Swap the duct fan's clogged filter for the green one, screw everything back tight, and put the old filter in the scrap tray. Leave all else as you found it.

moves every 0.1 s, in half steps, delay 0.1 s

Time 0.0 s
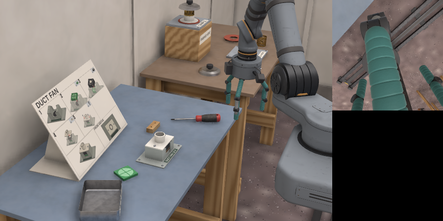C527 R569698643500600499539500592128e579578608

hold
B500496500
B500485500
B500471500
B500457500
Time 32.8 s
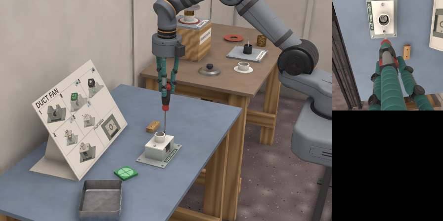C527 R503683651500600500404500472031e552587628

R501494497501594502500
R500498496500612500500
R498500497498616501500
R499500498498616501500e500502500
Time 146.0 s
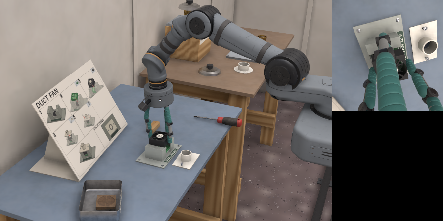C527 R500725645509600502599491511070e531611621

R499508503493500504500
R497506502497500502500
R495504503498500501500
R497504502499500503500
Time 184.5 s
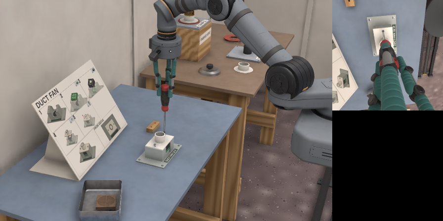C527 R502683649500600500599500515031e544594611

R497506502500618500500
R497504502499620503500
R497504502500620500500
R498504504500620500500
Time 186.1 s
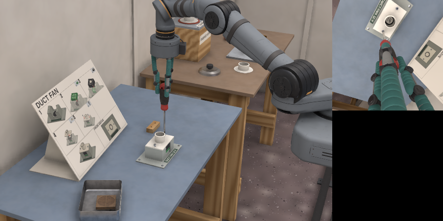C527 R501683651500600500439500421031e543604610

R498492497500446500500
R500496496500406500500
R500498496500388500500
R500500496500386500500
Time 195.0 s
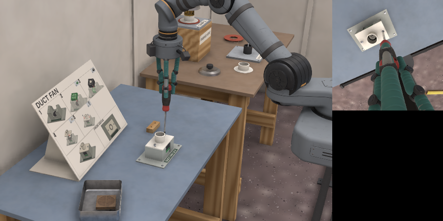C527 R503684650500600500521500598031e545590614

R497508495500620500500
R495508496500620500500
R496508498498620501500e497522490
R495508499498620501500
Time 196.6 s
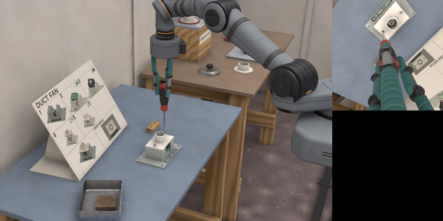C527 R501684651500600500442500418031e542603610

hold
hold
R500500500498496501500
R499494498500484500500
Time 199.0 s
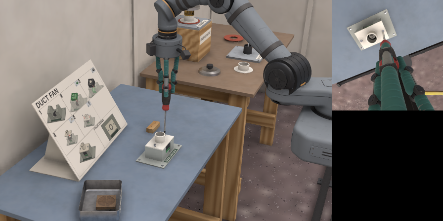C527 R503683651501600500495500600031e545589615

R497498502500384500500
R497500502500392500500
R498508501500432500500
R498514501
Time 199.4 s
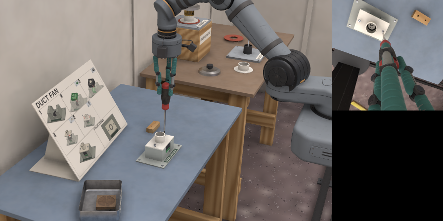C527 R503683651500600500422500563031e545587617

hold
R500508500500500500500
hold
hold
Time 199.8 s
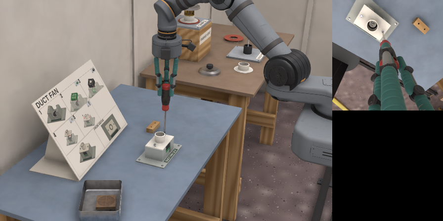C527 R503684651500600500416500554031e545588618

R502508499500550500500
R502508496500598500500
R502508496500618500500e495512484
R502508496500618500500e495514484
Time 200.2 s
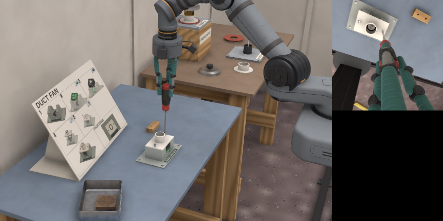C527 R503684651500600500439500579031e545588617

R501508495500620500500
R500508496498618501500
R500508496498620501500
R497508495498620501500
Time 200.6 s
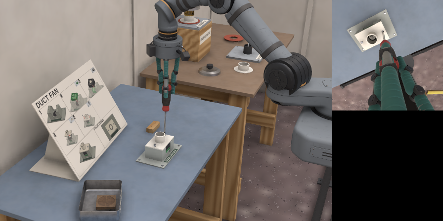C527 R503684650500600500521500598031e545590614

R497508495500620500500
R497508495500620500500
R496508498498618501500
R496508498498620501500e498518492
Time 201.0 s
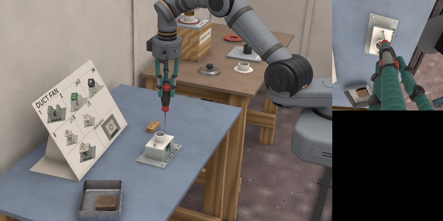C527 R503684649500600500589500546031e544592612

R495508499498620501500e498522489
R495508499500620500500
R495508499500618500500
R496506500500620500500
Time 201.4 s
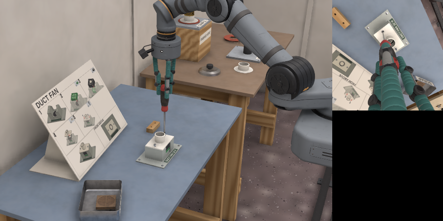C527 R502684649500600500592500462031e543595611

R498506504499620503500
R498506504499620503500
R498506504500620500500
R498506504500620500500
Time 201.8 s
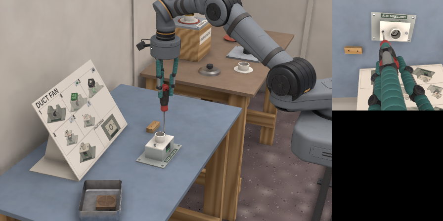C527 R501684650500600500530500405031e543598610

R499506505500618500500e497526499
R500506504498612501500
R501506502500572500500
R500506500
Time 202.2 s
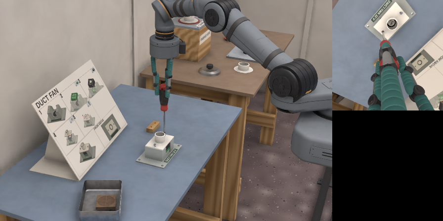C527 R501684651500600500448500415031e542603611

R500506500500506500500
hold
hold
R499500498500494500500
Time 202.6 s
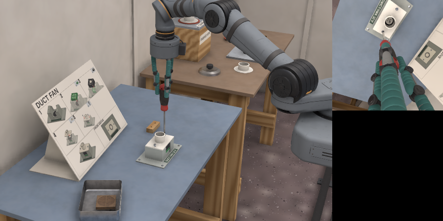C527 R501684651500600500438500421031e543603610

R499494498500482500500
R498492497500446500500
R500494496500406500500
R501500495500388500500
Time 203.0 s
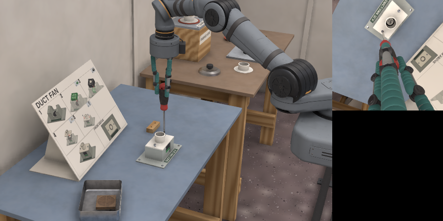C527 R501683650500600500455500411031e543601610

R501500495500386500500
R502500496500386500500
R502498496500384500500
R505498497500384500500e504488500
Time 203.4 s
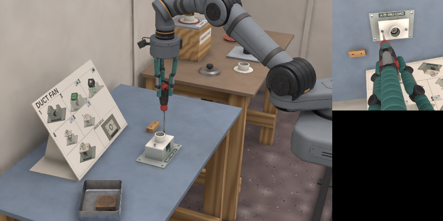C527 R501683649500600500537500407031e543597610

R506498499500384500500
R506500499499386498500
R504500500499384498500
R504500502500384500500
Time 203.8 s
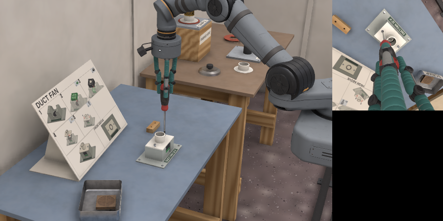C527 R502683649500600500595500468031e544594611

R504500502500384500500
R505498501500386500500
R505500504500384500500
R503500505500384500500
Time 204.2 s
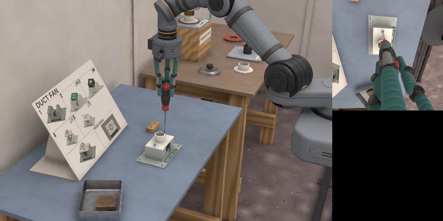C527 R503683649500600500586500551031e545591612

R501500506499384498500e502496511
R500498504499384498500
R498500504500384500500
R498500504500384500500
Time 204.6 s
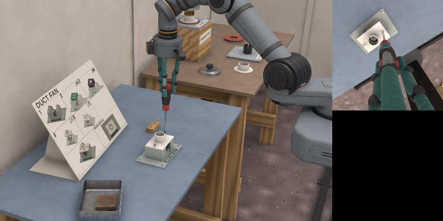C527 R503683651500600500505500600031e545589615

R499500505500386500500
R498498504500384500500
R497500502500392500500
R497506502500432500500
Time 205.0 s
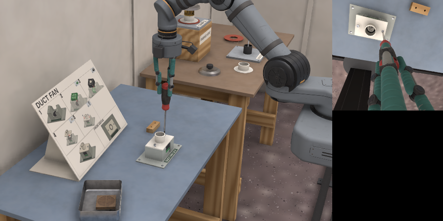C527 R503683651500600500436500577031e546588617

R498514501500476500500
R500512500
hold
R499508498
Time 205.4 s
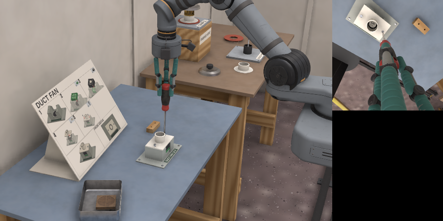C527 R502684652500600500416500554031e545588619

hold
R499508498500508500500
R502508499500550500500e497508490
R503508498498594501500e497510488
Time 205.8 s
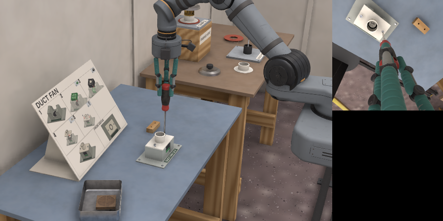C527 R502684651500600500417500555031e545588618

R502508496498614501500
R501508495500618500500
R501508495500620500500
R500508496498620501500
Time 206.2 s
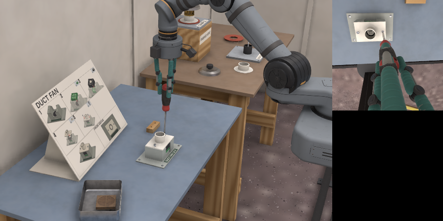C527 R503684651500600500477500597031e545589615

R500508496498620501500
R500508496498620501500
R497508495498620501500
R497508495498620501500
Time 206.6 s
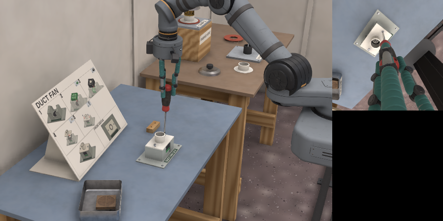C527 R503684650500600500560500580031e545590613

R495508496500620500500e495520487
R495508496498620501500e497522488
R496508498498618501500
R495508499498620501500
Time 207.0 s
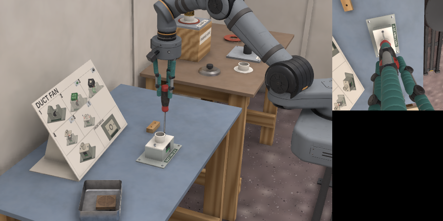C527 R502684649500600500600500505031e544594611

R496508500498622501500
R496508500500616500500
R496508500500590500500
R498508501500562500500
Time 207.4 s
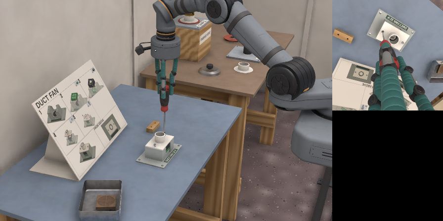C527 R501684649500600500570500428031e543596611

R498500501500498500500
hold
hold
hold
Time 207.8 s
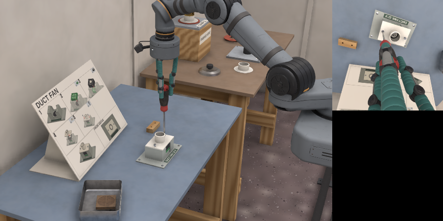C527 R501684649501600500561500421031e543597611

hold
R500498500
R500496500
R500488500500498500500
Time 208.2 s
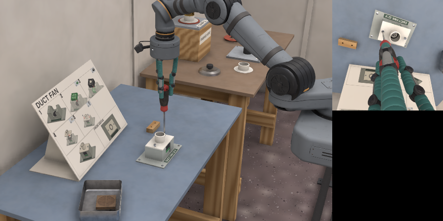C527 R501684649500600500560500420031e543597611

R500480500500494500500
R502474499500480500500
R501472497500464500500
R499474494500442500500
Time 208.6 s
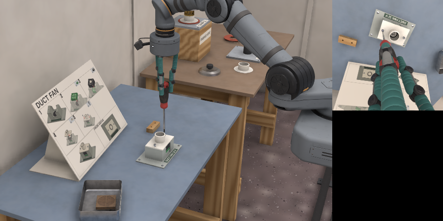C527 R501680649500600500566500425031e544595610

R498480489499422498500
R497486488499408498500
R496490489500400500500
R495492487500398500500
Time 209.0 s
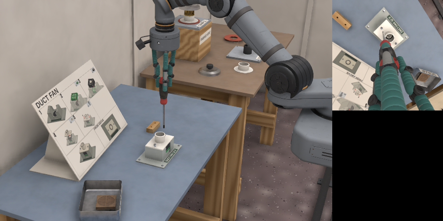C527 R501676647501600500595500470031e544590610

R495494484499398498500
R495496487499398498500
R493498488500400500500
R492498486500400500500e499494494
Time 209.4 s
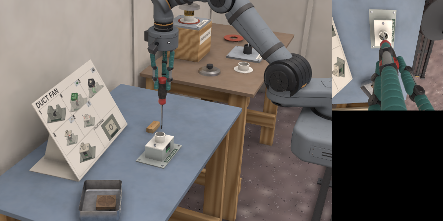C527 R500674644501600501589499545031e545587609

R492498486500398500500e497498495
R490498487499398498500
R489500490499398498500
R488502491500398500500
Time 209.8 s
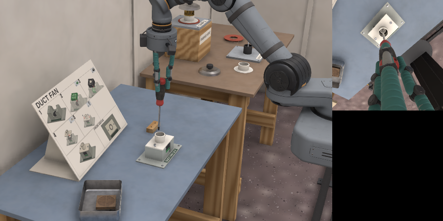C527 R498674641500600501534499594031e544586608

R488502488500398500500
R489502485500398500500
R486502487500396500500
R487506489499396498500
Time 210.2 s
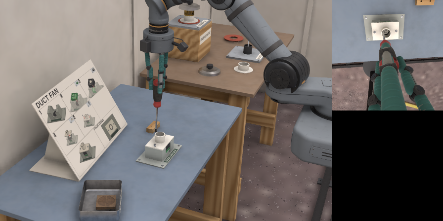C527 R495675639500600501460499591031e544585609

R487506489499400498500
R489510490500404500500
R489512490501410502500
R493514492500428500500
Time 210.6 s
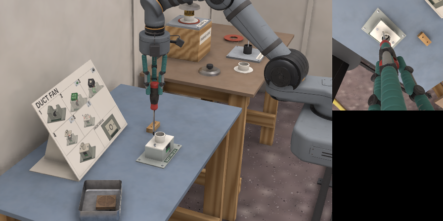C527 R493676637500600500408500539031e542585610

R495512496500448500500
R497510499500470500500
R500508500500488500500
R500504500
